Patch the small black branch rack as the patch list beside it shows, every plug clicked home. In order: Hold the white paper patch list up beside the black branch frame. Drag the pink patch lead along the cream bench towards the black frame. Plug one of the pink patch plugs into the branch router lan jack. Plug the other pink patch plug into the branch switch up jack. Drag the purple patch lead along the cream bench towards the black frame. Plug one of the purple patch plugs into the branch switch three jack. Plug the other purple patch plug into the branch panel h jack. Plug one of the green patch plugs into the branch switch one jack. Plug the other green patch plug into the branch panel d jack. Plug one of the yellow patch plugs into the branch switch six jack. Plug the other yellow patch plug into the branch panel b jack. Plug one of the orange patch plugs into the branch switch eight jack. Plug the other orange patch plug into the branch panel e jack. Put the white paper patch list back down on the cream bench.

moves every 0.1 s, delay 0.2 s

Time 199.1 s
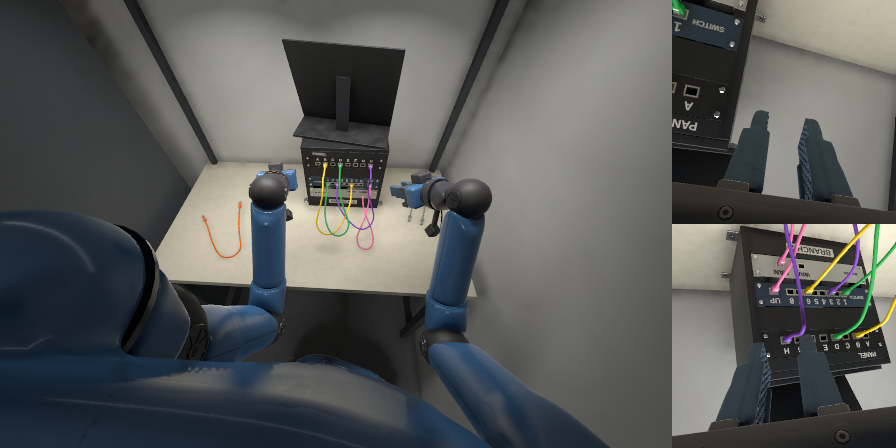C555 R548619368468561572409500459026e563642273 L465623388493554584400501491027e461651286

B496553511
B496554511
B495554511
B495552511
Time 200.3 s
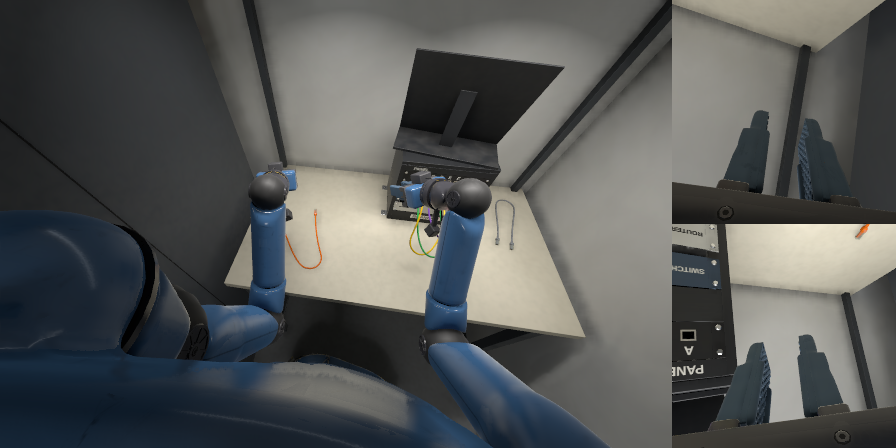C555 R548619368468562572409500459026e563642273 L466623387493554584400501491027e461651286

hold
hold
hold
hold
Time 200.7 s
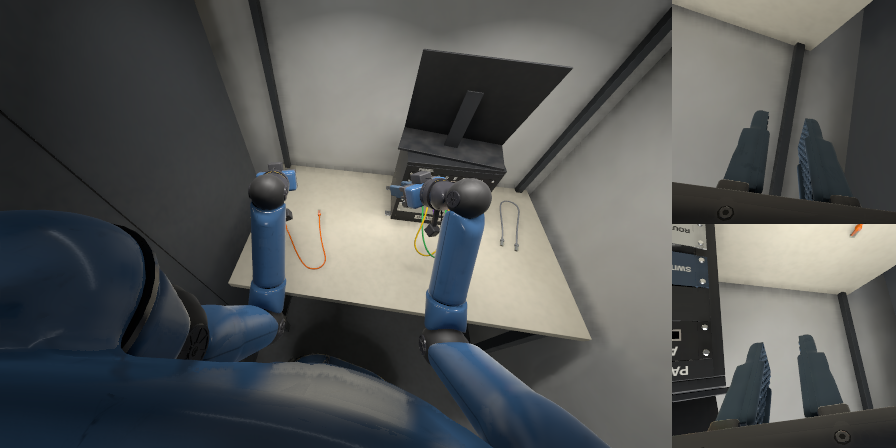C555 R548619369468561572409500459026e562642273 L465622388493554584400501491027e460651286

hold
hold
hold
R500501500 L501500499
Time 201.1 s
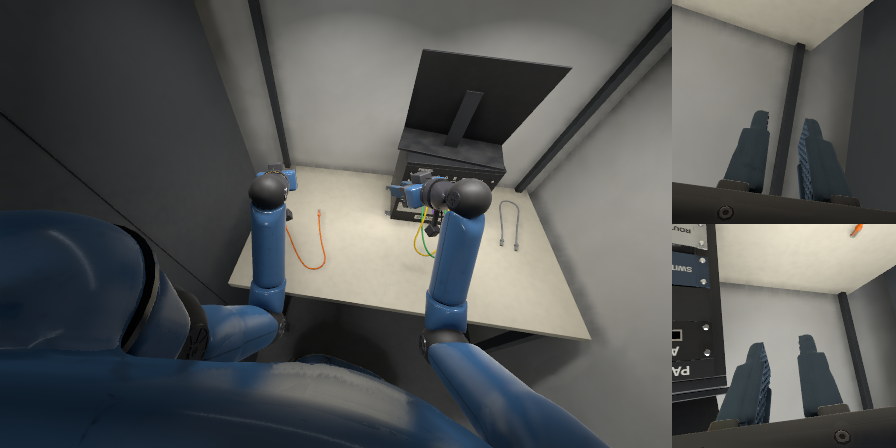C555 R548619368468562572409500459026e563642273 L465623388493554584400501491027e462651286

R493505502500501500500 L498503499
R485512504499503499500 L494507499499499500500
R475521506498505499500 L491513497499498500500
R466528509497507499500 L489517496499497500500
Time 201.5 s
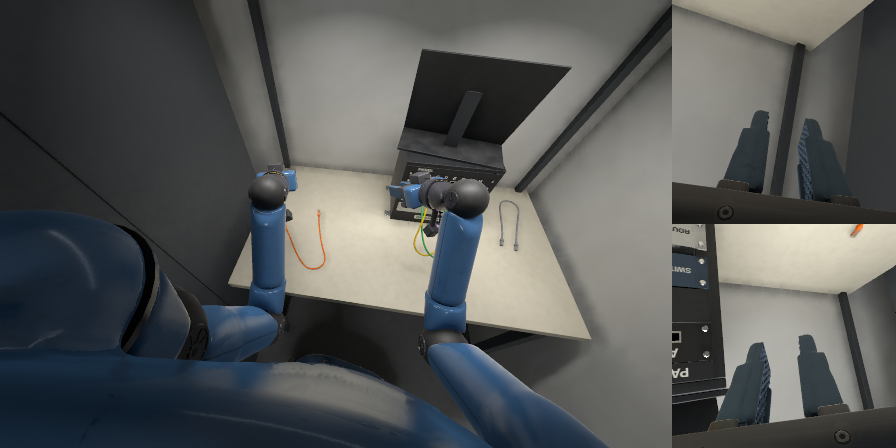C555 R545621370470562572408500461026e561643272 L464624387493555583400501491027e461651285

R463531510497507499500 L487519496498497500500
R463532510497507499500 L487519496498498500500
R463532510497508499500 L488520496498498500500
R462531510497508499500 L488520496498497500500
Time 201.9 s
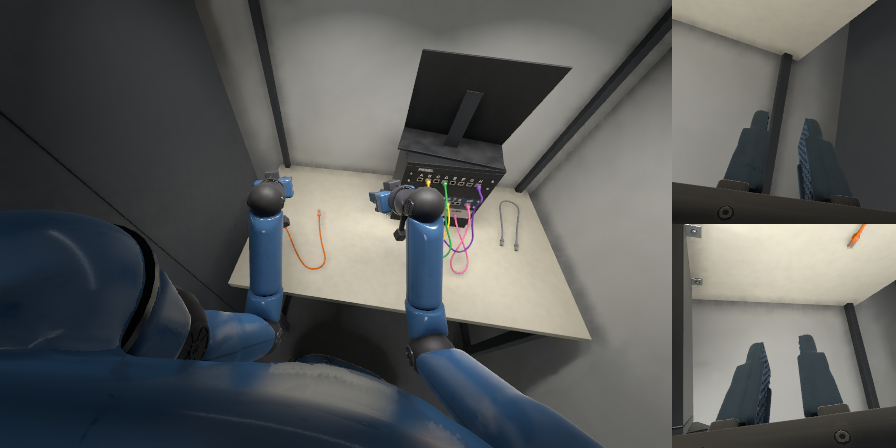C555 R529635374478566572404500471026e553644269 L459632386489557582401501487027e459652278

R462531510497507500500 L488519495499497500500
R462532510497507500500 L487519495499497500500
R462531510497507499500 L488519496498497499500
R462531510497507499500 L488519496498498499500
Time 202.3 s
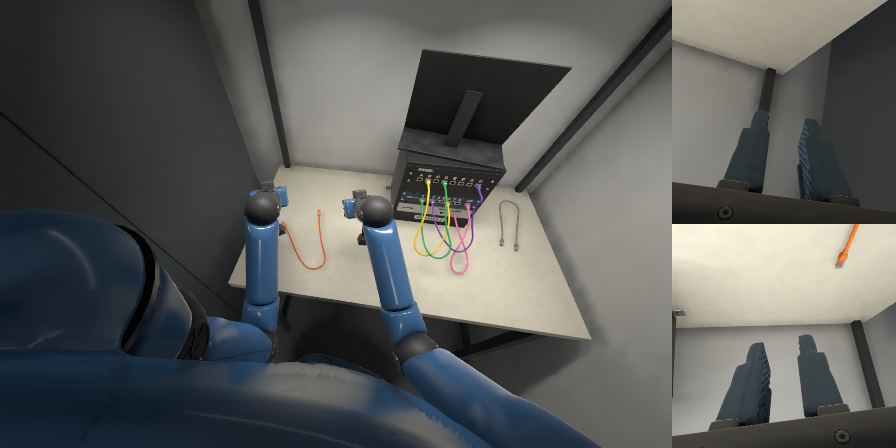C555 R514648378486569571402500481026e544642269 L454640384486558580401500483027e458653272

R463531510497508500500 L488520496498498500500
R465529509497507500500 L489518496499497500500
R473522507497505500500 L491513496499498500500
R482515505498503501500 L494509498499499500500
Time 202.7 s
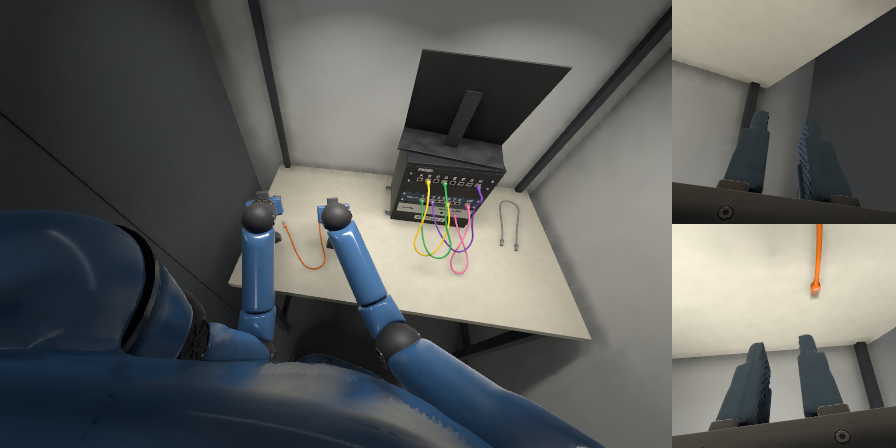C555 R495664383496573568400501493026e535637274 L448650382483561578402501478027e458654267

R492507503499502501500 L497504499
hold
hold
hold
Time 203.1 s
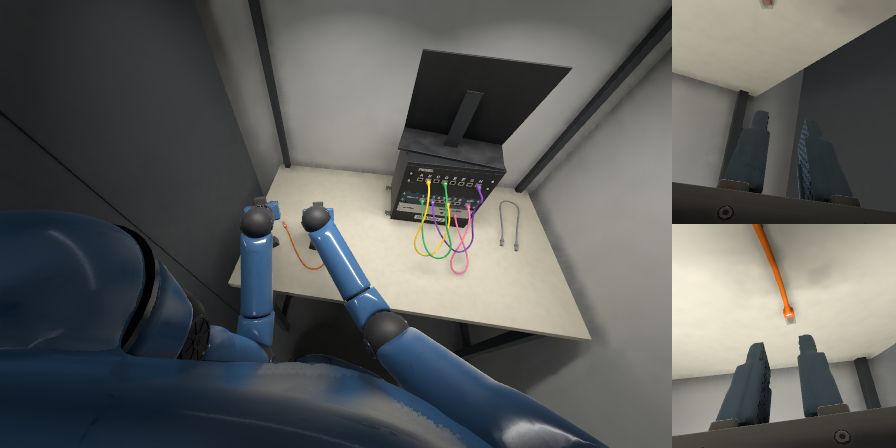C555 R490668385498574567400500497026e531634277 L446653381483561577403501478027e458654266

hold
L500500500
R499500500
L500501500
hold
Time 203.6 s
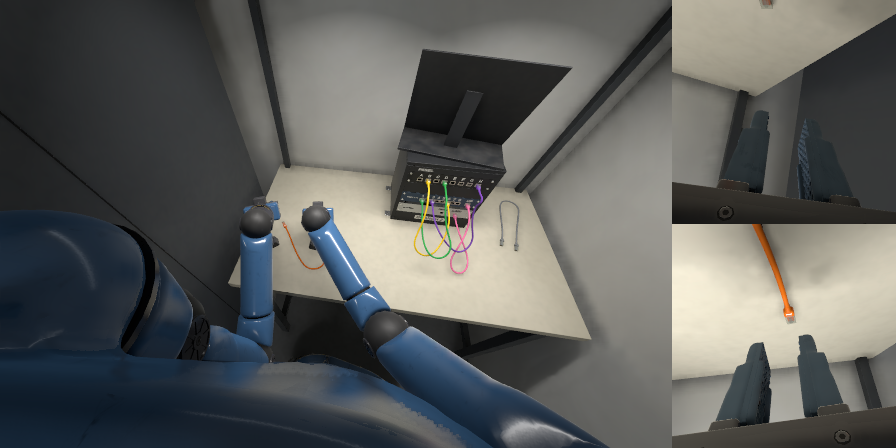C555 R490668385498574567400500497026e531634277 L446653382483561577403501478027e458654266

hold
hold
R499504506502500500496
R498510513505499500500
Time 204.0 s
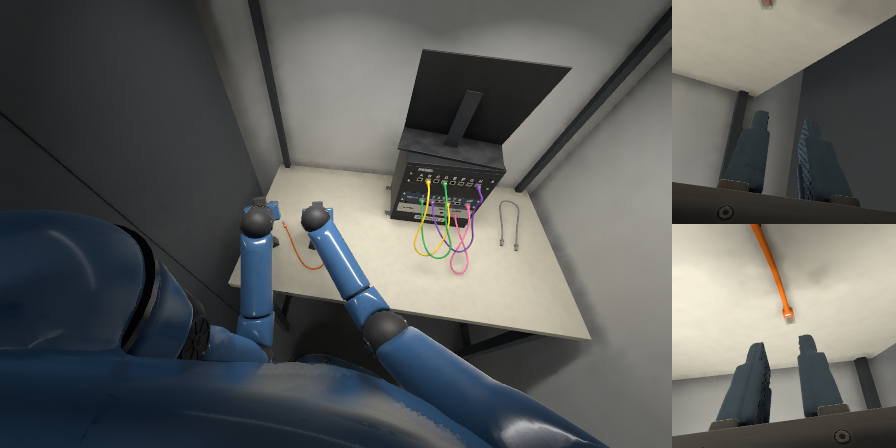C555 R490668385498574567400500497026e531634277 L446653382483561577403501478027e458654266

R497517521508498500500
R496521527510498501500
R496522524509498501500
R497520519507499500500
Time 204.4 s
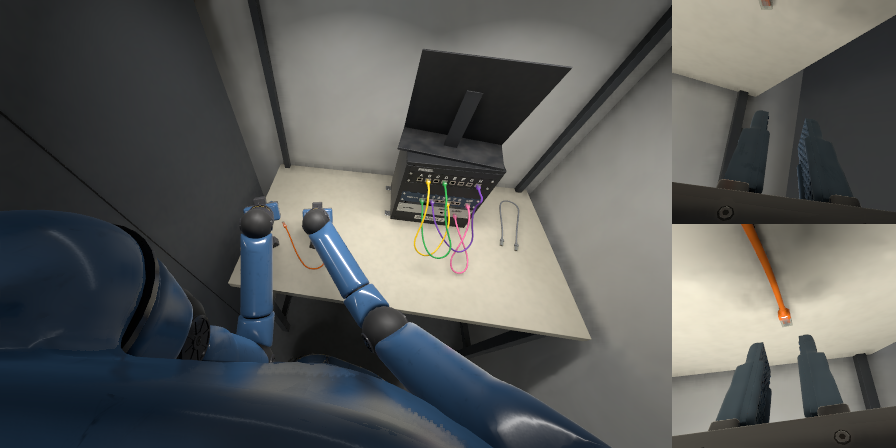C555 R489675394496567574400500495022e530631280 L446653382483561577403500478027e458654266

R499514511504499500500
R500508504
R500504501
L500499500
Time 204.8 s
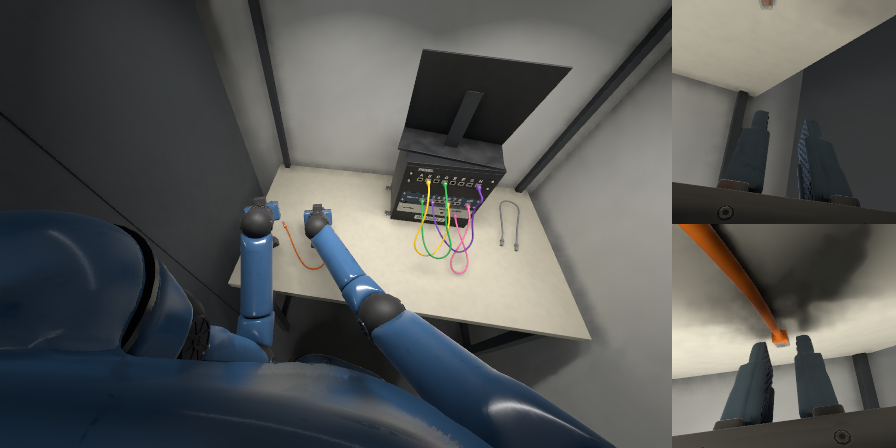C555 R488682399495562579400500493022e529627285 L446653381483561577403501478027e458654265

hold
R500500500500500500490
hold
R500499499
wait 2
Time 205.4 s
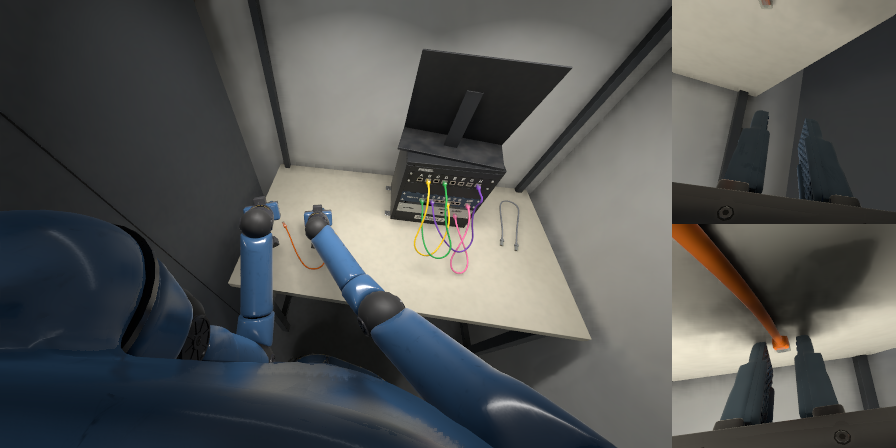C555 R488682399495562579400500493022e529627285 L446653382483561577403501478027e458654266

hold
R500500500500500500497
hold
R500500500500500500494
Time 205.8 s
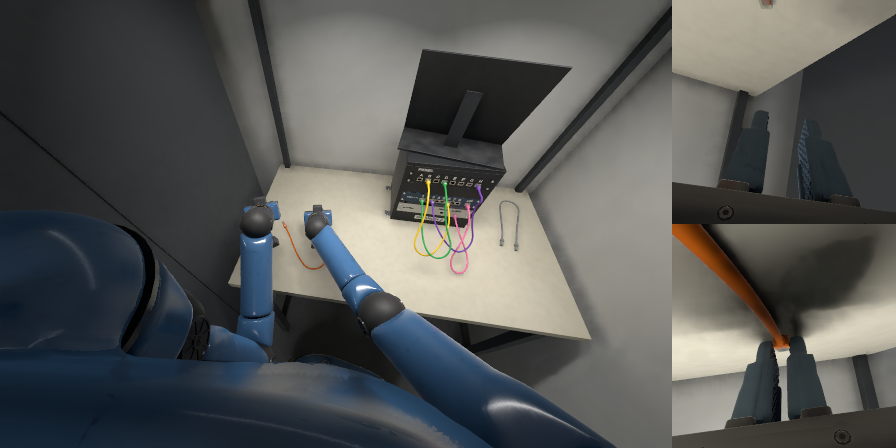C555 R488682399495562579400500493012e528627285 L446653382483561577403500478027e458654266

R500501500
R500503500
hold
hold
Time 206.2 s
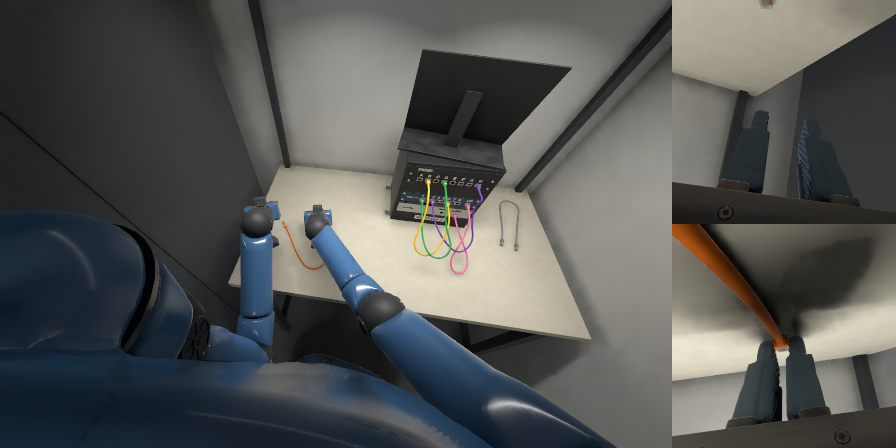C555 R488682399495561579400500493011e528626285 L446653382483561577403500478027e457654266

hold
R500500501500500500500
hold
hold
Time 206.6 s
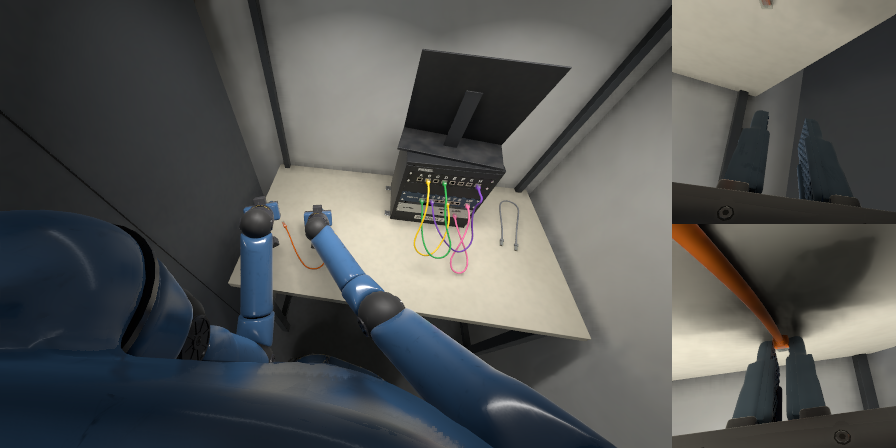C555 R488682399495561579400500493011e528627285 L446653382483561577403500478027e457654266

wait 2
R500501499
R501501499
R501503499499501500500
R501504499
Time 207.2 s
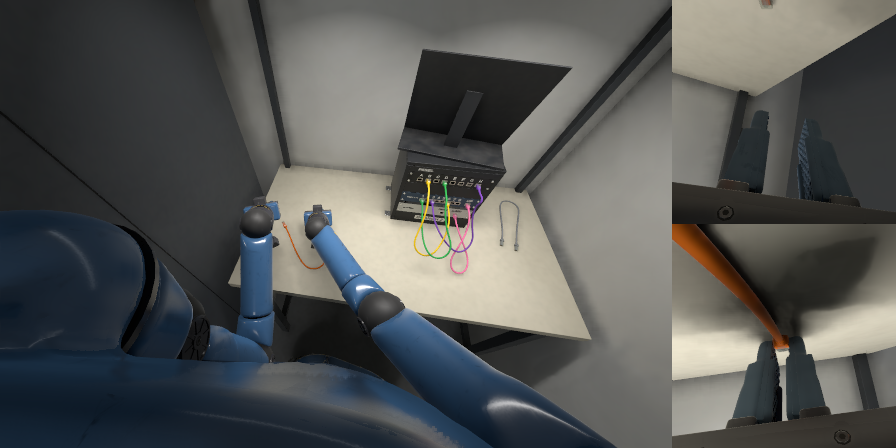C555 R488682399495561579400500493011e528627285 L446653382483561577403501478027e458654266

hold
hold
hold
hold
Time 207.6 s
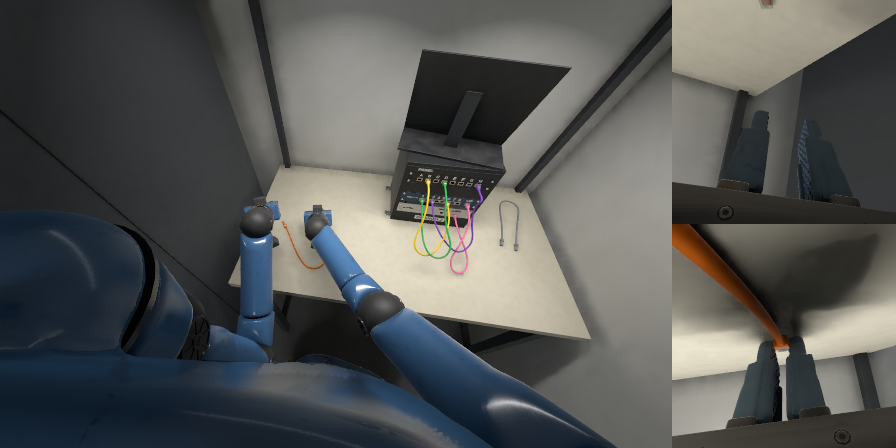C555 R488682400495561579400500494011e528626285 L446653382483561577403501478027e458654266

hold
R501504499496500500500
R501504499494500499500
R501504499495500499500
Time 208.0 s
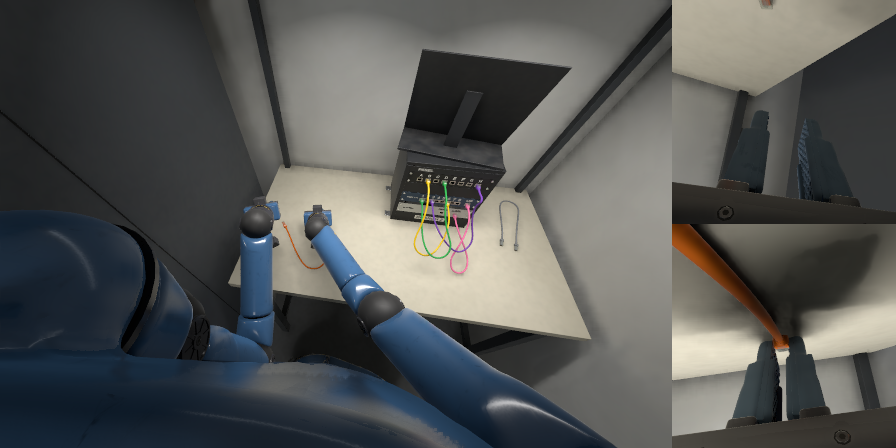C555 R488682400495562578400500494011e528626286 L446653382483561577403501478027e458654266

R501504499
hold
hold
R502502499499500500500 L501501500
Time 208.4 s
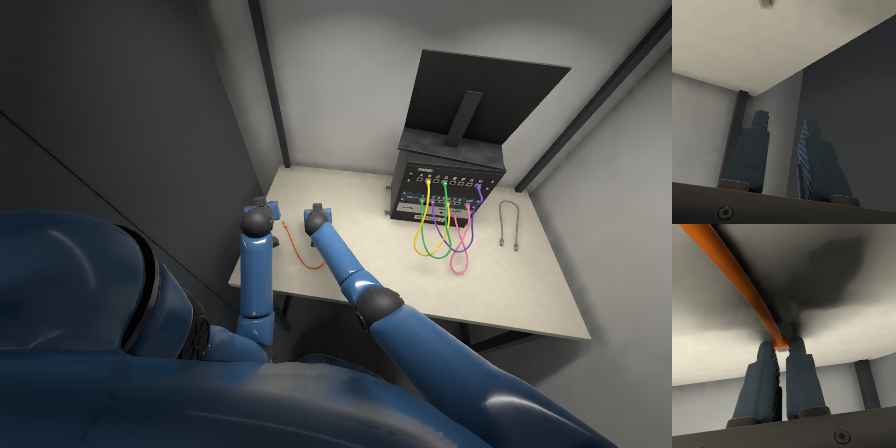C555 R488682400495565576400500494011e528624287 L446653382483561577403501478027e458654266

R504499499499499500500 L503502499499498500500
R510496498500497500500 L509507497497494499500
R517492497501494500500 L517512494496489499500
R523491497502491500500 L523517490495485498500
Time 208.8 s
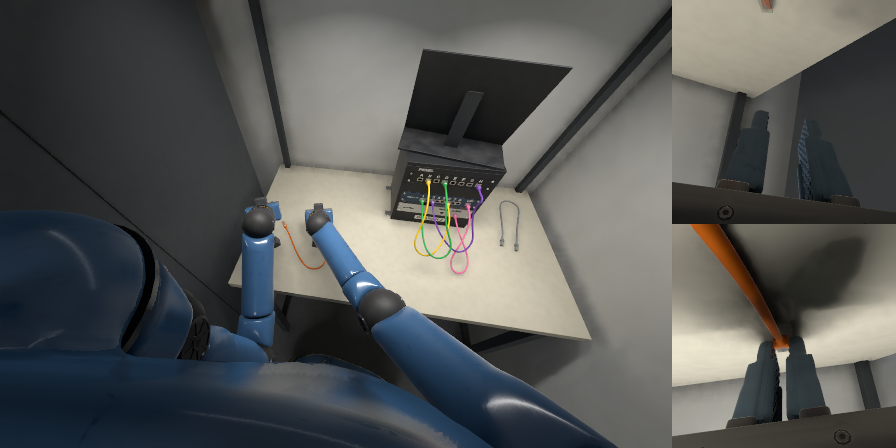C555 R490681399494565576400500492011e530627285 L448654381480563575404501473027e458654266

R527493497502490500500 L527520489494482497500
R528494496502490501500 L528521489493481497500
R526495496502491501500 L526519489494482497500
R521496498502493500500 L520515491496487497500
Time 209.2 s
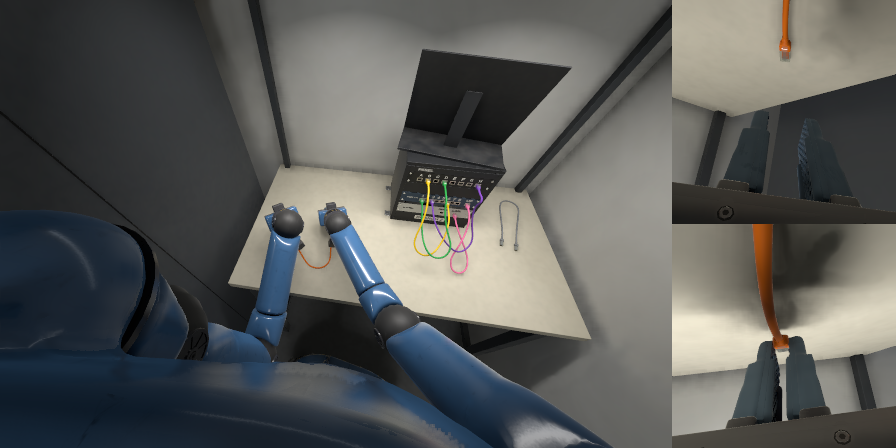C555 R503678397481563575403500476011e540636279 L461664376462571559416500446027e460654270

R514497499502495500500 L513510494497491498500
R506498499501497500500 L506505497
L502502498499499499500
L500500499
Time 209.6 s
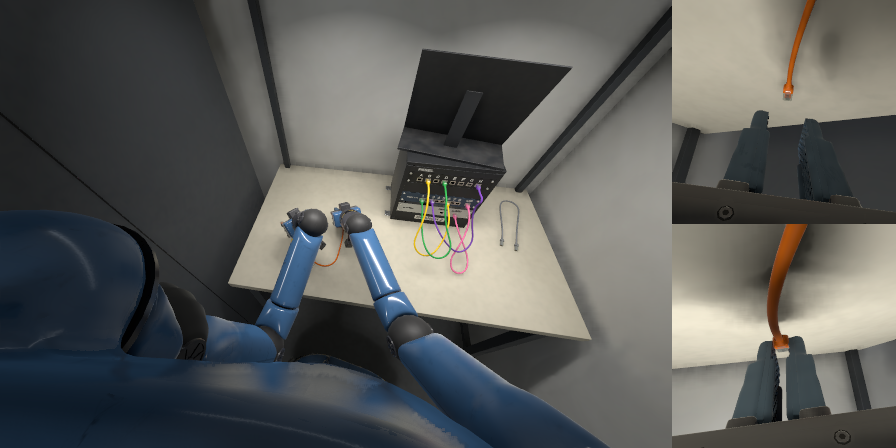C555 R508677397476561575405500469011e545639276 L466668373457574552423500437027e462653274

hold
L499500501500500500495
L497503504501499501500
L494507507502498502500
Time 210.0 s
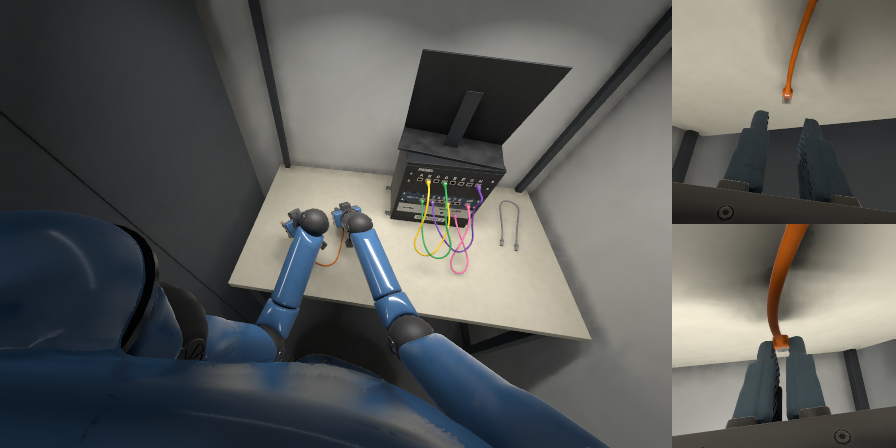C555 R508677397476561575405500469011e545639276 L465668374457574552423500436027e462653274

L488512512504497504500
L484515516506496505500
L483517517506496505500
L484518517506496505500
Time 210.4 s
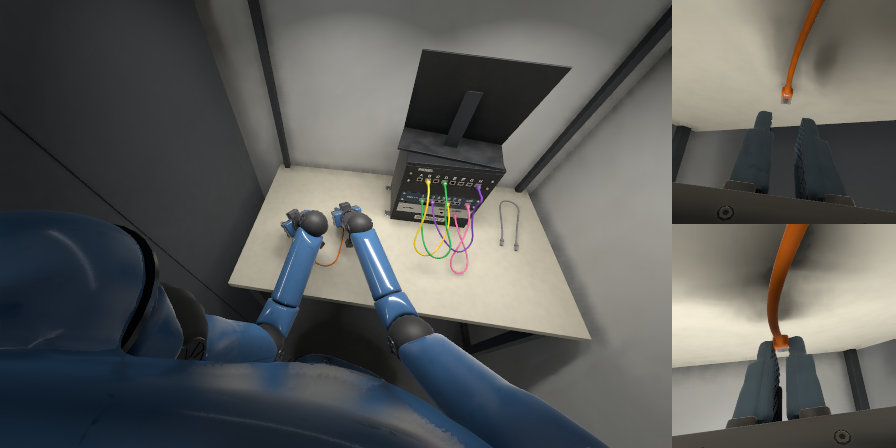C555 R508677397476561575405500469011e545639276 L460674380450568554426500432022e462653275

L488516513505497504500
L492513508503498502500
L496510504
R500500499 L499506501
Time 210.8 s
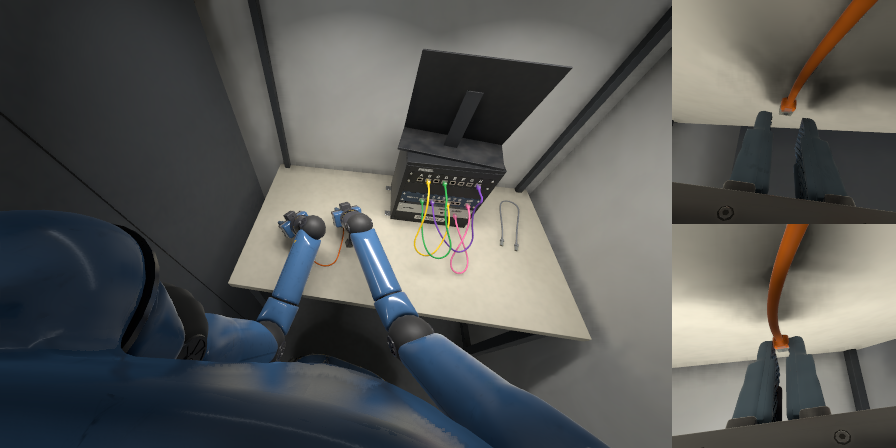C555 R508677397476561575405500469011e545639276 L455681385445562556429500429022e462653276

L500503500
hold
hold
L500499500500500500490
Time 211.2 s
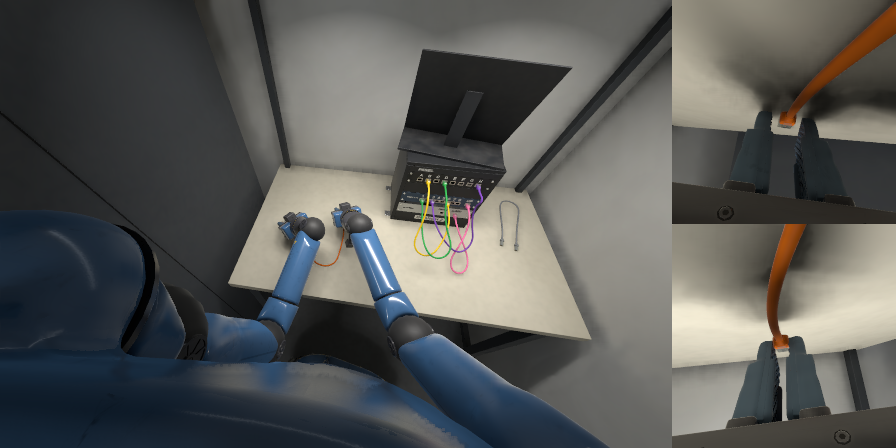C555 R508677396476561575405500469011e545639276 L455682385445562556429500429022e462653277

hold
hold
hold
L500500500500500500497
hold
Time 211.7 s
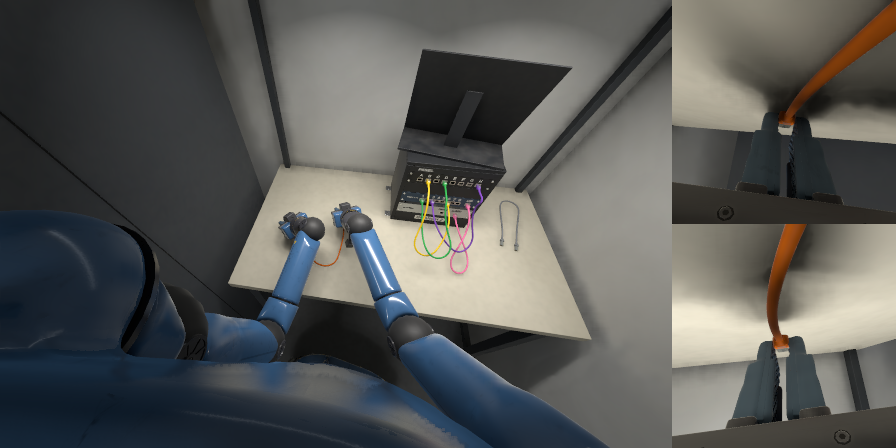C555 R508677396476561575405500469011e545639276 L455682385445562556429500429012e462653277

L500500500500500500494
L500501500500500500494
L500503500500500500494
hold
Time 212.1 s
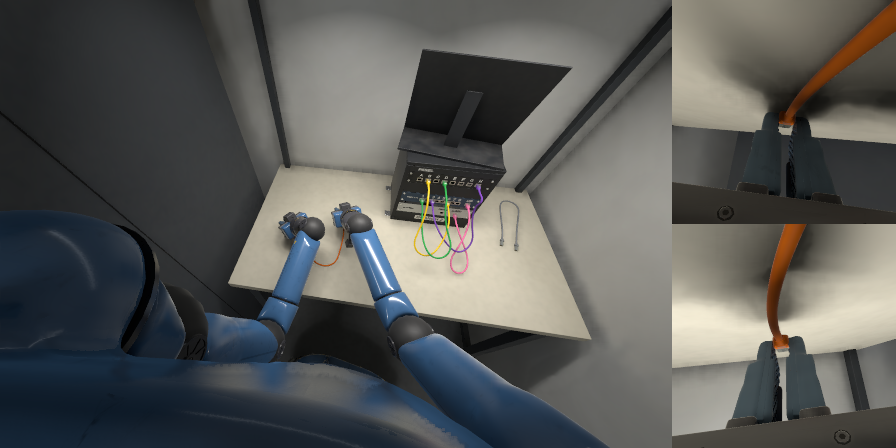C555 R508677396476561575405500469011e545639276 L455682385445562556429500429011e462653277

hold
L500503500497500498500
L500503500496500496500
hold
